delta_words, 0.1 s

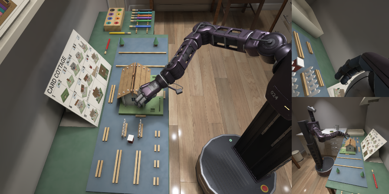R -50 740 525, -48 87 -9, -68 -43 -59, 35, tips 12 16 104, 20 63 105, 5 63 105, -8 34 56, -18 33 50. Base. Camera 877, -4 80 60, 100 5 0

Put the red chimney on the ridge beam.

R left 13 down 5 near 27 tipaway 5 ccw 9 tipright 4 open 1t500500500r500500500l500500500 B500500500
